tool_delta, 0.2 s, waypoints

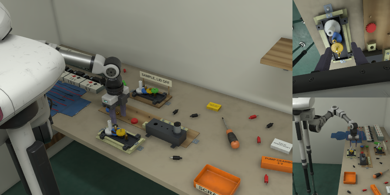R -160 791 1082, 0 100 -1, 60 0 80, 48. Camera 892, -3 55 84, 100 6 0

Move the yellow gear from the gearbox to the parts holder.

R483483512500499500500
